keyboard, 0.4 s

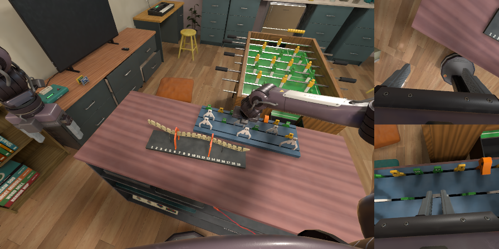R 281 591 537, 16 85 51, 95 0 -31, 17. L -411 411 294, 0 100 0, 99 0 11, 110. Base. Head -7 50. Camera 677, 0 77 64, 100 0 0

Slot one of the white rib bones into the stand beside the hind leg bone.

R> a1 r39 q1 x17
